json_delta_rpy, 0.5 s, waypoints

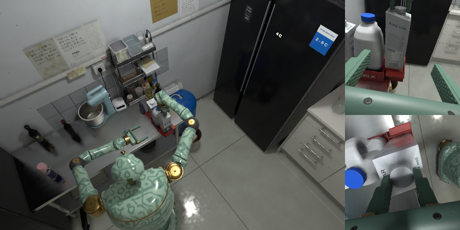R 552 -373 286, 1 0 -100, -99 -11 -1, 35. L 491 -176 246, 21 -96 -21, -98 -19 -10, 96. Base. Camera -398 -77 1771, 51 -20 -84, -41 -91 -3

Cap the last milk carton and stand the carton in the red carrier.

{"right": {"position": {"x": -2.3, "y": -1.3, "z": -8.3}, "rotation": {"roll": 0.0, "pitch": 0.0, "yaw": -0.8}, "grip": 0.00}, "left": {"position": {"x": -0.6, "y": 0.5, "z": 0.2}}, "base": {"forward": 0.0, "left": -0.2, "turn_left": 0.0}}
